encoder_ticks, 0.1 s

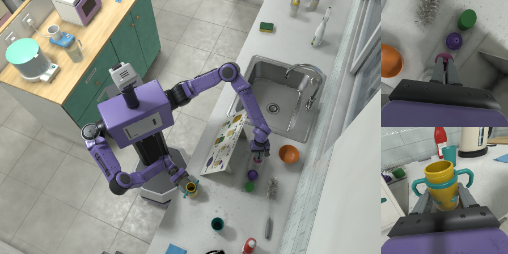R joints 85 -2 48 105 -151 -107 -17, 464 91 40, 93 30 -21, 31 -95 0, 60. L joints 161 56 -11 97 121 50 -45, 496 492 120, 26 -12 -96, -41 -91 0, 12. Torso joints 840. Base. Camera 940 -27 1735, -43 15 -89, 44 89 -6
3014,2026,2591,3242,331,826,1859,60,3877,2688,1923,3149,3422,2618,1539,12,840,0,0,2048

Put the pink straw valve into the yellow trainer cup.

3013,2026,2591,3242,331,825,1860,50,3914,2674,1913,3151,3425,2652,1528,0,840,0,0,2048
